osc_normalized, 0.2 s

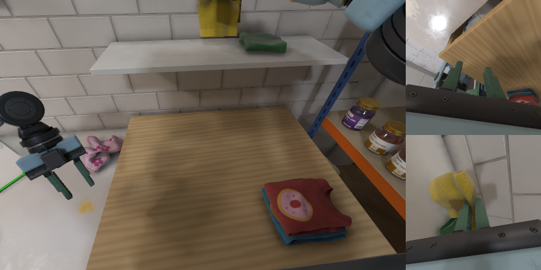R 750 -119 1332, 84 -1 -55, 54 -6 84, 8. L 404 275 990, -38 -28 -88, 60 -80 -1, 41. Base. Head -6 45. Camera 152 -9 1393, 71 -7 -70, -10 -99 0

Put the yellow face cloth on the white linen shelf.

[0.163, -0.016, -0.031, -0.026, -0.059, 0.023, 0.92, 0.000, 0.000, 0.000, 0.000, 0.000, 0.000, 0.26, 0.000, 0.000, 0.000, 0.000, 0.000]
